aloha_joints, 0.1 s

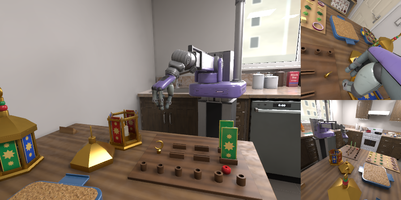R joints -6 94 44 -18 -58 28, 687 38 1046, 3 -1 -100, 95 -30 3, 16, tips 15 32 122, 23 63 123, 6 63 123, -8 32 78, -18 32 70. Torso joints 711. Base. Camera 1231 412 1200, -76 -62 -19, -62 78 -6
[-0.113, 1.633, 0.044, -0.306, -1.018, 0.497, 0.17, 0.015, 0.032, 0.122, 0.023, 0.063, 0.123, 0.006, 0.063, 0.123, -0.008, 0.032, 0.078, -0.018, 0.032, 0.070, 0.711, 0.000, 0.000, 0.000]

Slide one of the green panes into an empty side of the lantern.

[-0.186, 1.632, 0.038, -0.239, -1.000, 0.391, 0.17, 0.015, 0.032, 0.122, 0.023, 0.063, 0.123, 0.006, 0.063, 0.123, -0.008, 0.031, 0.078, -0.018, 0.033, 0.071, 0.711, 0.000, 0.000, 0.000]
